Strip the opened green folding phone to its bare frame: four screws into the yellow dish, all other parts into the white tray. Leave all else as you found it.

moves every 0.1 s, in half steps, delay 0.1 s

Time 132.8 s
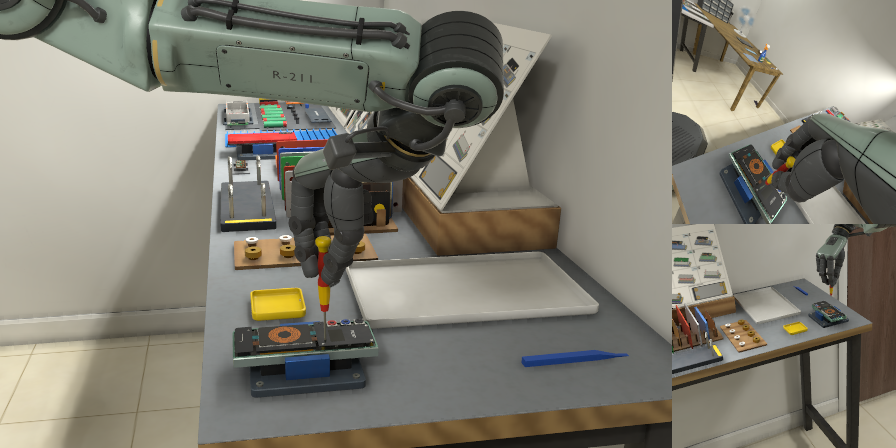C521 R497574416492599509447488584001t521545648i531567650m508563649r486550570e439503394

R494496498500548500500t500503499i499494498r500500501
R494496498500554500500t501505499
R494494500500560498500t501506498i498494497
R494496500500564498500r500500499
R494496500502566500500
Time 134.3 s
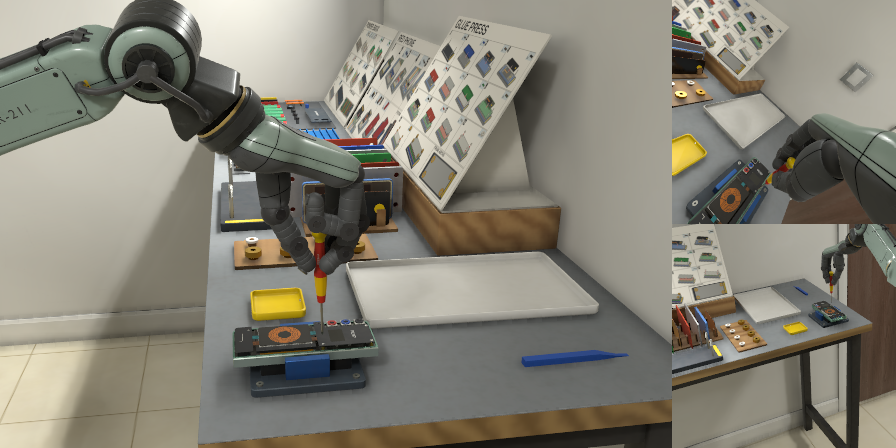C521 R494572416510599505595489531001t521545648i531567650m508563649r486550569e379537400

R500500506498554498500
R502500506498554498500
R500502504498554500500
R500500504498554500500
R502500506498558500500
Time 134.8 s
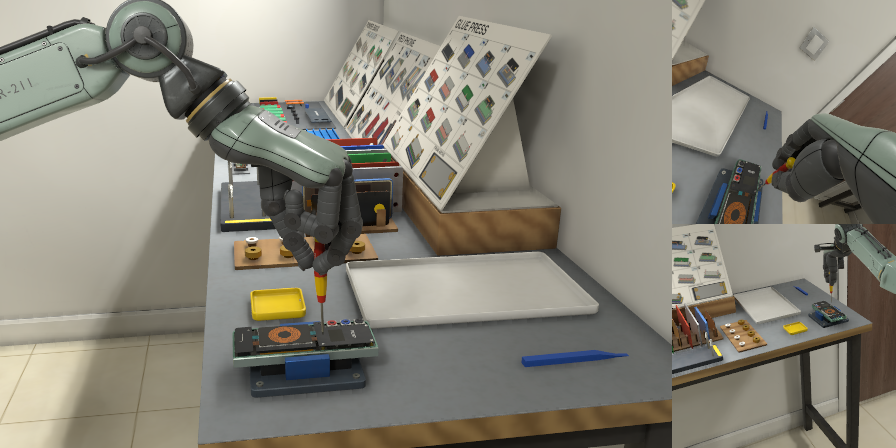C521 R494572417512599499597488480001t521545648i531567650m508563649r486550569e374538402

R502500506500560500500
R504498506500562500500
R504500506498568502500
R506500506498576502500
R506500504498580502500
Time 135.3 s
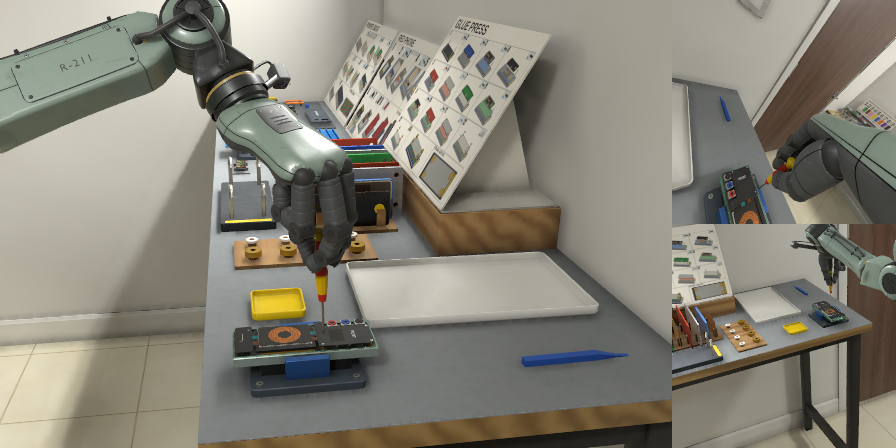C521 R494572418510599493567488427001t521545648i531567650m508563649r486550569e384536409

R506500504500580504500
R506498504500580504500
R506498504498566502500
R504502502498542502500
R500502500500522504500
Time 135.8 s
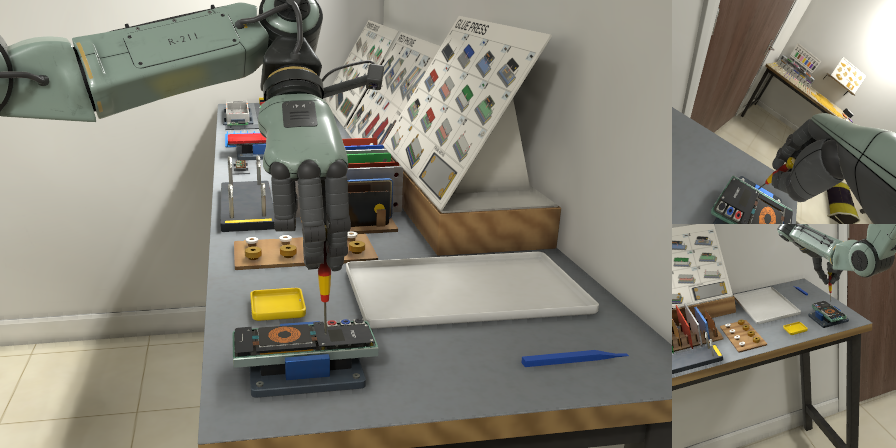C521 R496572419503599488506488401001t521545648i531567650m508563649r486550569e407525421

hold
Rt501504499i499495498
Rr500500501
Rr500500502
hold
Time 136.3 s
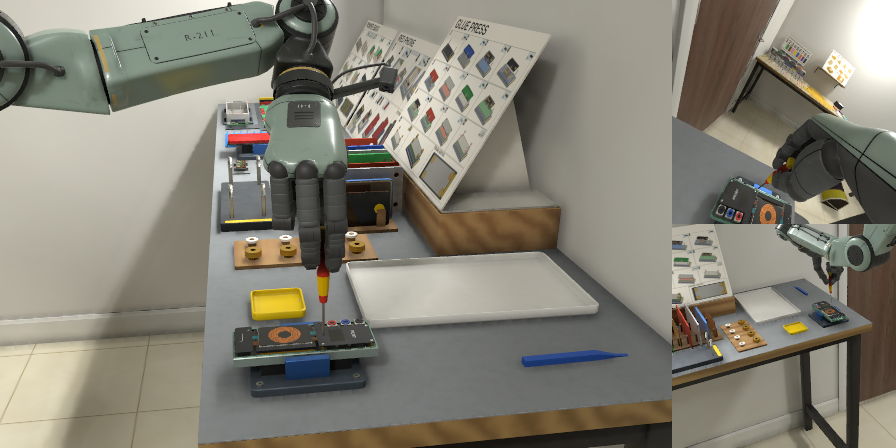C521 R495572418501599488500488401001t521545648i531567650m508563649r486550570e412523422

Ri499495499
R500506500
R500512500502500502500
R500514500
R500512500502500500500
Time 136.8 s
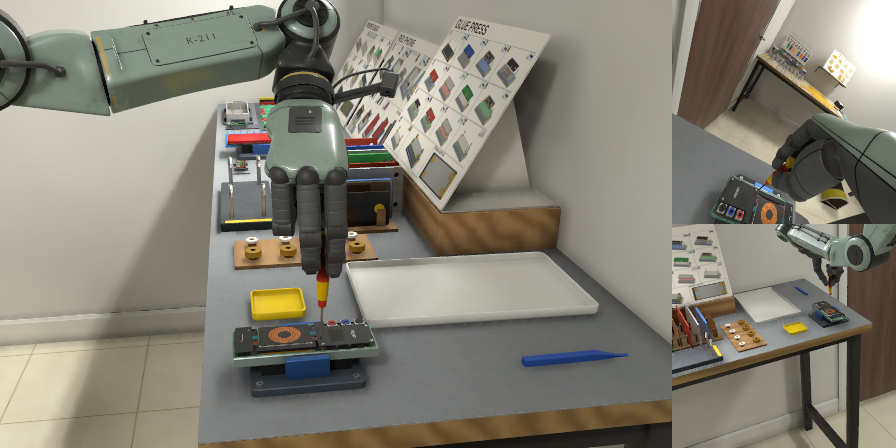C521 R495574418500599489500489401001t521545648i531567651m508563649r486550571e412523422

R500506500
R500502500
Rt501504499
Ri498494498
Rt501505499
Rt501506498r500500499
hold
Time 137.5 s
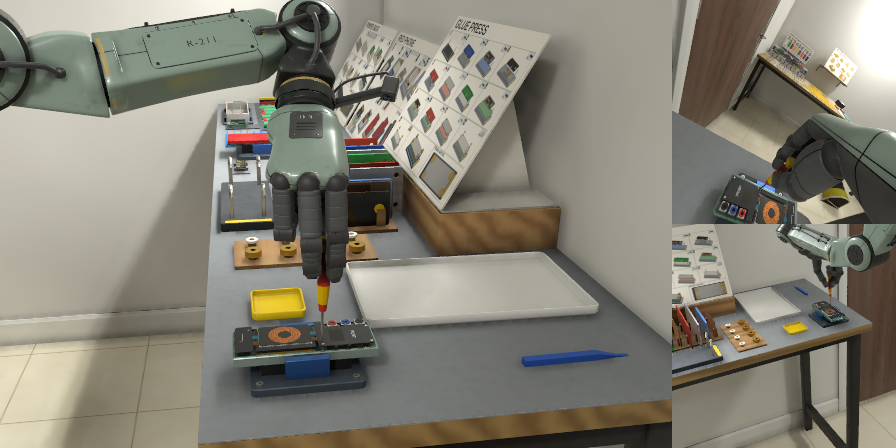C521 R496575419500599489500489401001t521545649i531567651m508563649r486550571e412523422

R498496498t502506498r500500498
R500488498
R500484500t501504499
R500488502i499495498r500500501
Rr500500502
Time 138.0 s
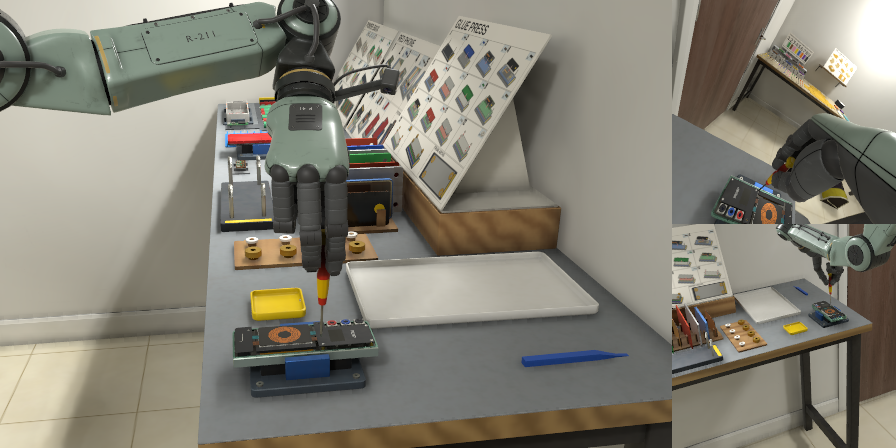C521 R496573418500599489500489401001t521545648i531567651m508563649r486550569e412523422

hold
hold
R500502498498500498500
R500506498498500496500
R498510500
R498510500500500498500
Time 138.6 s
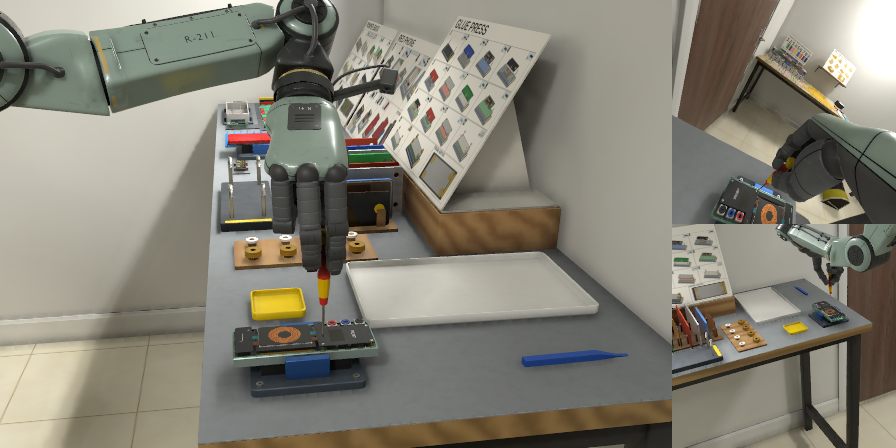C521 R496573418502599488500488401001t521545648i531567650m508563649r486550571e411523422

R500508500
R500508500
hold
hold
Rt501505499i499494499
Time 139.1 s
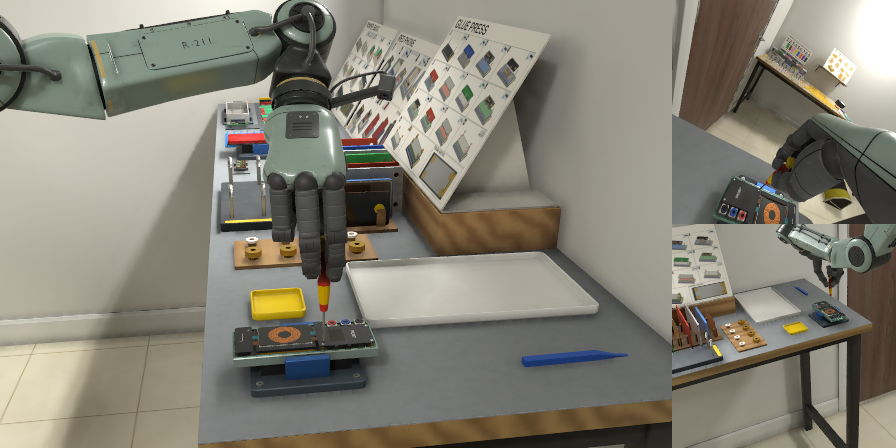C521 R496575418503599488500488401001t521545648i531567650m508563649r486550571e411523422

Ri499494498
Rt501506499r500500499
Rt501506498
R500504500500496500500i498494498r500500498
R498504500500478500500
R496504498500456500500
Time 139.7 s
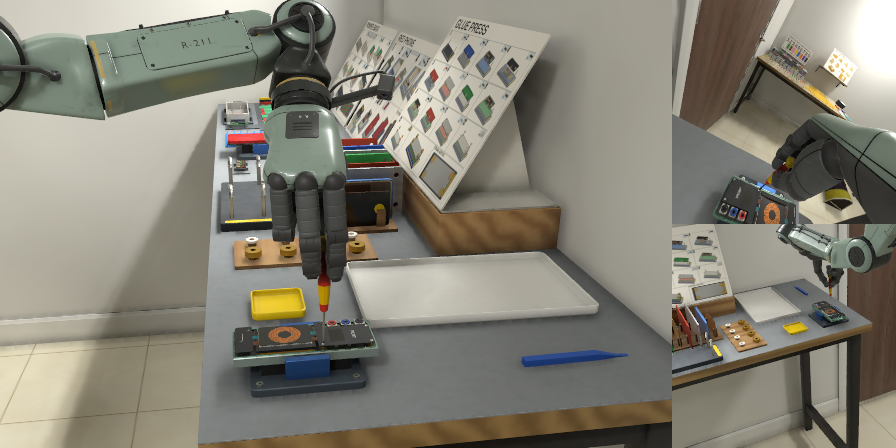C521 R496575418503599488501488401000t521545648i532566650m508563649r486550570e410524421

R494504496500434500500
R492504496500418500500
R492504496500416500500
R494504496500422500500
R496504496500428498500
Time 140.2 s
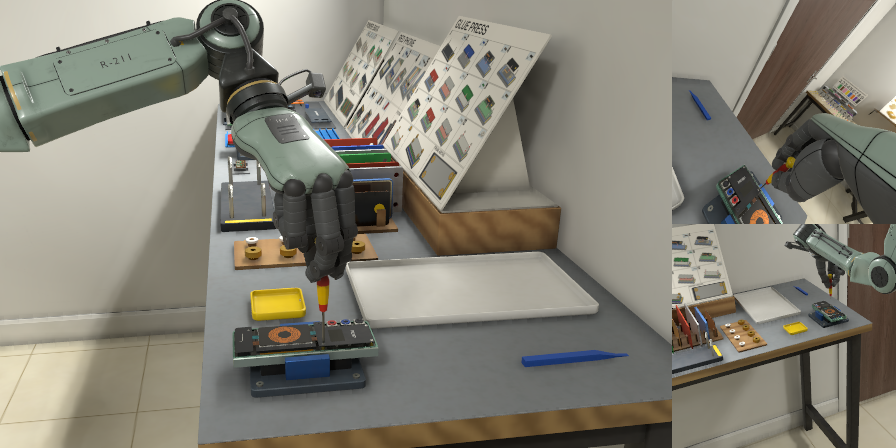C521 R495575418508599492559489420001t521545648i531566650m508563649r486550569e390534412

R496504496500432498500
R496504494500438498500
R498504494502444498500
R498504496502446500500
R500504496500446500500
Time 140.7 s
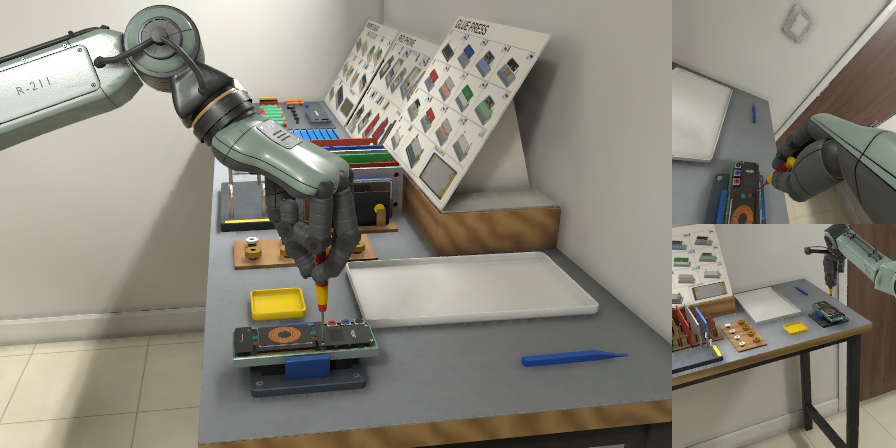C521 R494575417512599499594488468001t521545648i531566650m508563649r486550569e375538404

R500504494500448498500
R500504494500448500500
R500504496500448500500
R500504496502446500500
R500504494502444500500
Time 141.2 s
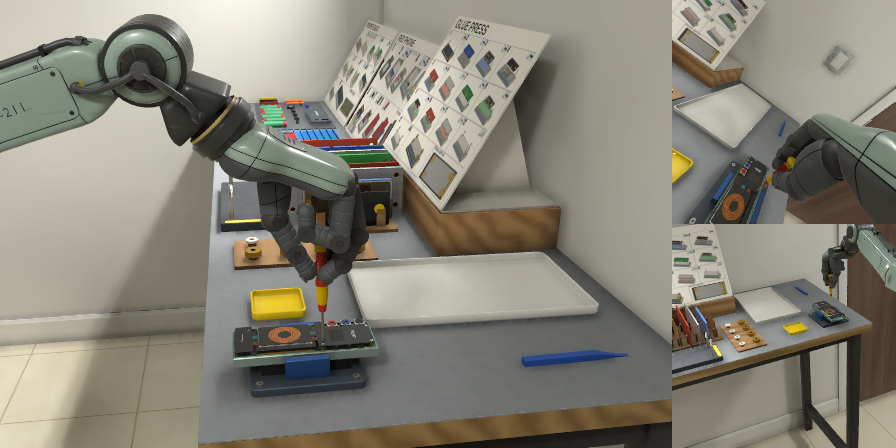C521 R494575417511599504598488518001t521545648i531566650m508563649r486550569e375538401

R504504494500442500500
R504504496500442502500
R502504496500438502500
R504504496500430502500
R506504496502424502500
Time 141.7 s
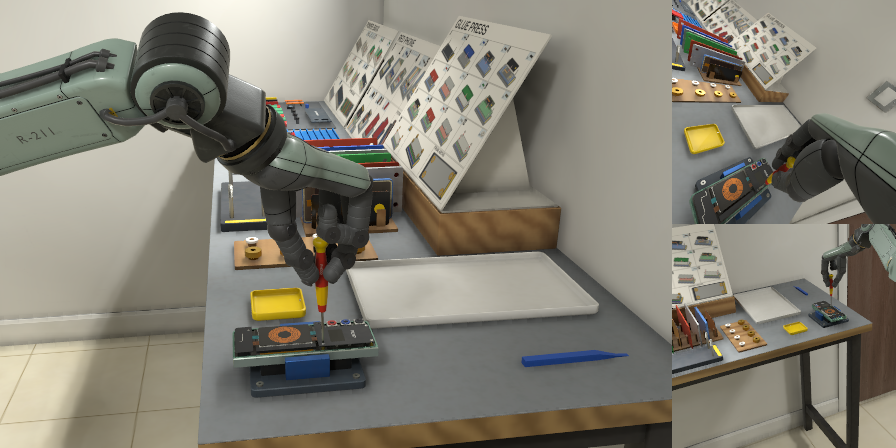C521 R495575416508599509574488566001t521545648i531566650m508563649r486550569e387535397

R506504496502422502500
R506504498500424502500
R506504498500426502500
R504504500500430502500
R504504500500436502500
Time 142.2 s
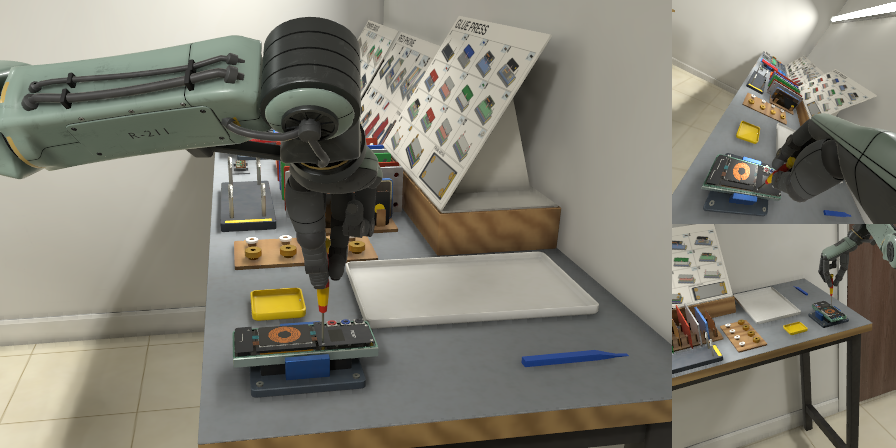C521 R496575415499599512512488599000t521545648i531566650m508563649r486550569e413524392

R504504502500438500500
R504504502500440500500
R504504502498444502500
R502504502498450502500
R500504502498464500500
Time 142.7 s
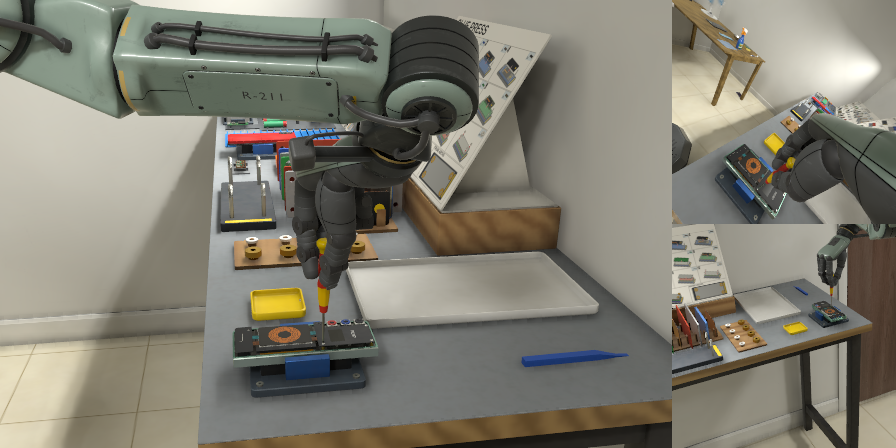C521 R497575415493599510457488589000t521545648i531566650m508563649r486550569e435507393

R500502502
R498498500500498500500
R498492498500506500500
R500490498500522500500t501504499
R498492498500540500500t501503499i499495498r500500501
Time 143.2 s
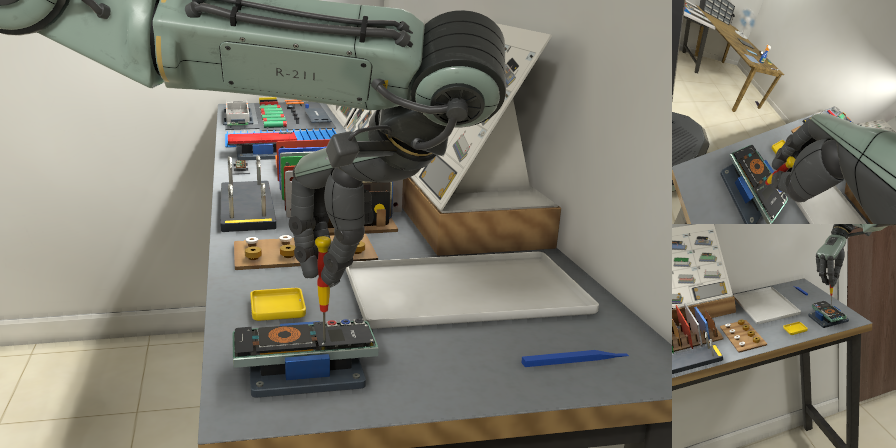C521 R497574415492599508445488583001t521545648i531566651m508563649r486550569e439503394

R494496498500550500500t501504499r500500502
R494496500500554500500t501505499i498494498
R496496500500560500500t501506498r500500501
R496496500502564500500r500500499
R494496500502566500500
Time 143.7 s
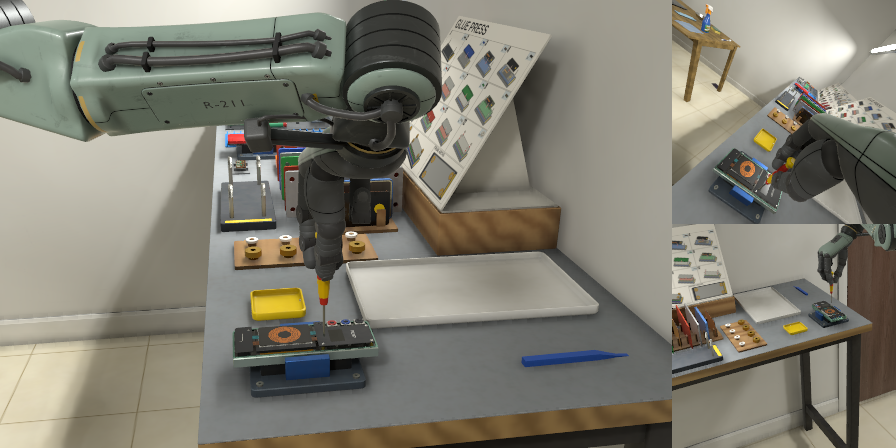C521 R496572415496599511488489599001t521545648i531566650m508563649r486550571e422518392

R494498500500572498500
R494498500500578498500
R492498502500578500500
R494500504500576498500
R496502504500574498500
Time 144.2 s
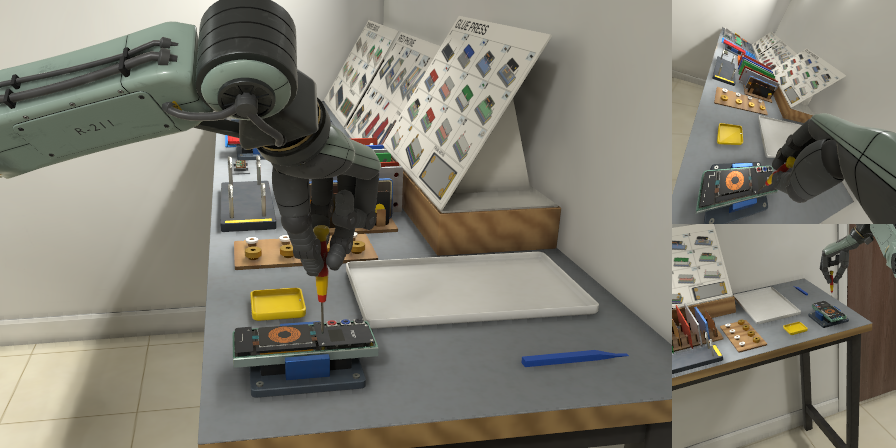C521 R495571415503599511555489583001t521545648i531567651m508563649r486550570e397532394

R498502504500568498500
R498502504498562498500
R498502504498558500500
R498500504498556500500
R500500504498554498500
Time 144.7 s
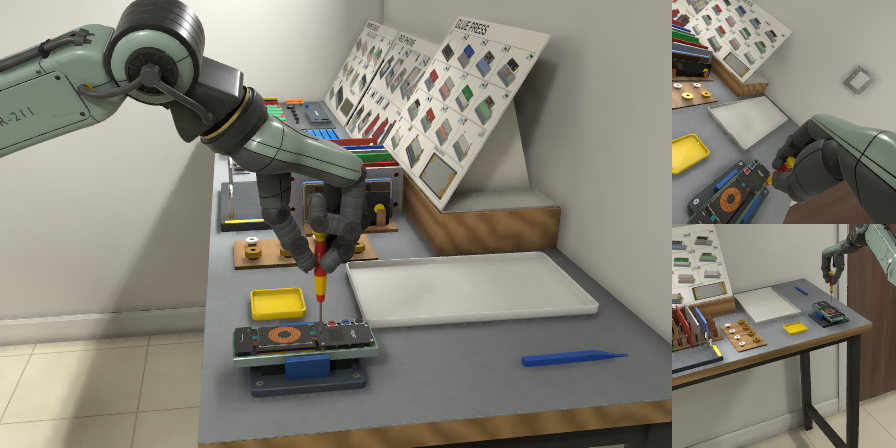C521 R494572416509599507593489534001t521545648i531567651m508563649r486550570e379537400

R500502504498554498500
R500500504498554500500
R500500504498554500500
R502500504498554500500
R502502504498556500500
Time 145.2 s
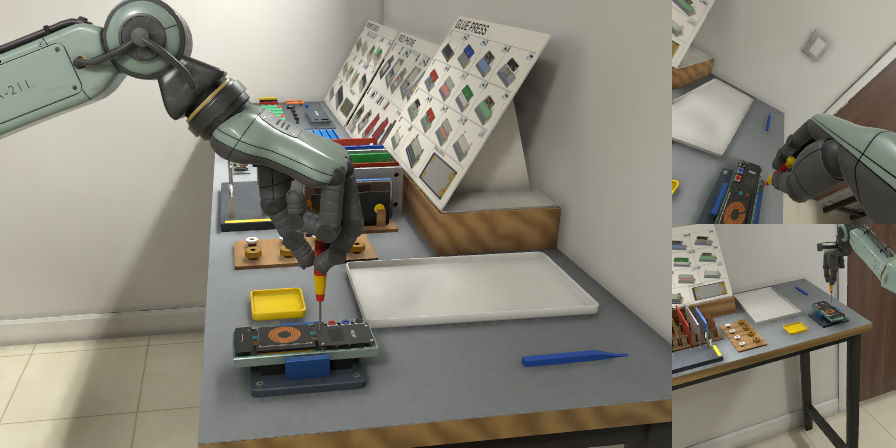C521 R494571417512599501598489483001t521545648i531567651m508563649r486550570e374538402

R502500506498558500500
R502500506498560500500
R504500504498568502500
R504500504498576502500
R506500506498578502500
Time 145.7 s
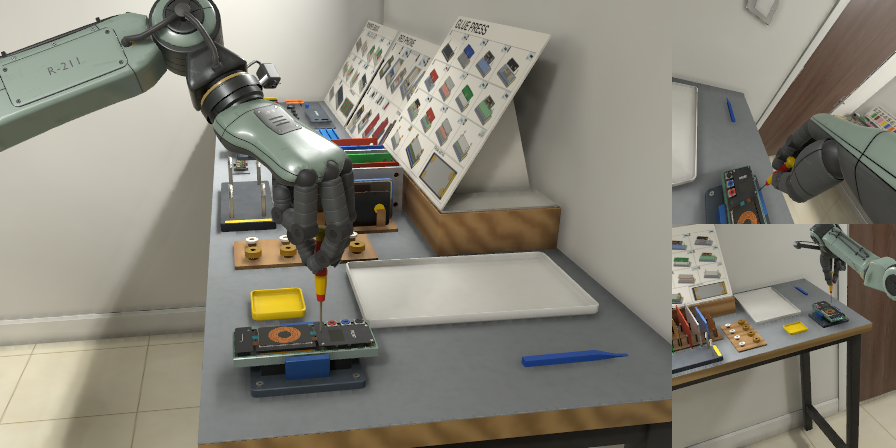C521 R494572417511599495572488432001t521545648i531567651m508563649r486550570e384536409

R506500506500580502500
R506498504500582502500
R506500502498566504500
R504502502500542504500
R500502502500522502500
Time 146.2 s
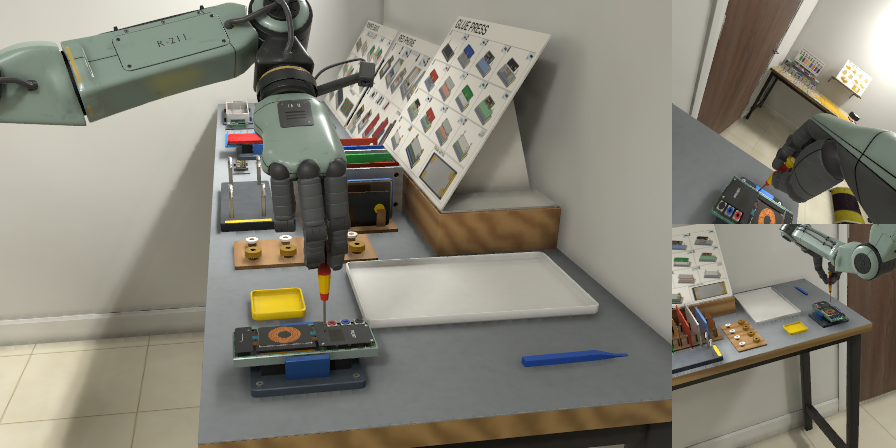C521 R496572418505599488510488401001t521545648i531567651m508563649r486550570e407526420

hold
R498498500500500502500t501505499r500501499
Rt501503499i499495498r500501500
Rr500500501
R502500500r500499502
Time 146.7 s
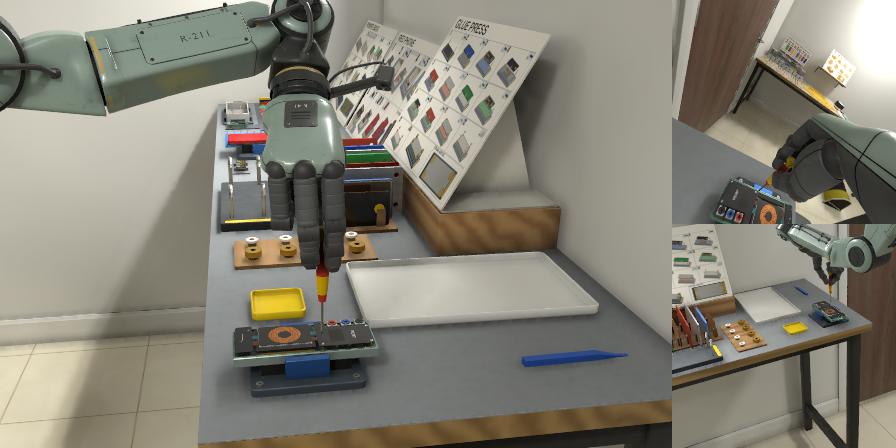C521 R495572418503599488500488401001t521545648i531567651m508563649r486551569e411524422

Rt501504499
hold
hold
R500504500498500500500
R500508500
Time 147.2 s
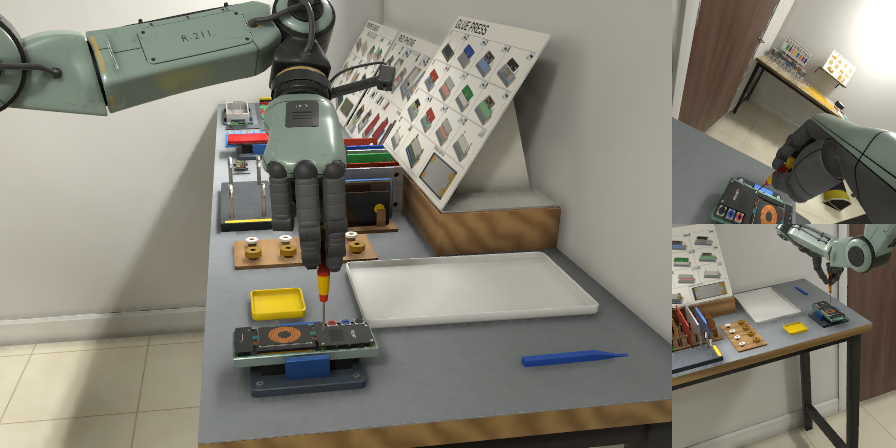C521 R496572418503599488500488401001t521544648i531566650m508563649r486550571e411523422

R500510500498500502500
R500510500
R500510500
R500508500
hold
